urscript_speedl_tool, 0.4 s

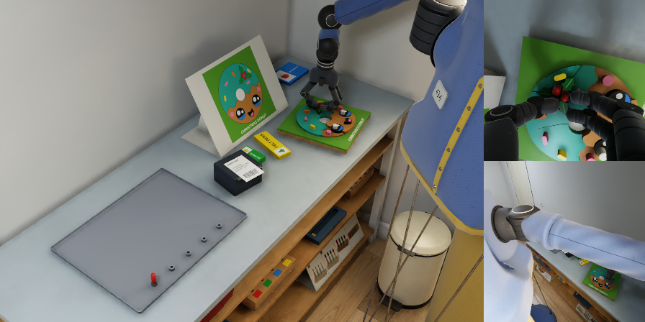R 310 1228 1859, -1 100 2, 94 2 -33, 13, tips 0 -19 159, 15 19 161, -15 14 158. Camera 1276, 1 63 78, 100 -1 0

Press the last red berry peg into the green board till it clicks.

speedl(in_tool([-0.003, -0.003, -0.028, 0.00, 0.00, 0.00]), a=5)
rq_move(232)
set_thumb([0.000, 0.000, 0.000])
set_index([0.000, 0.000, 0.000])
set_middle([0.000, 0.003, 0.004])
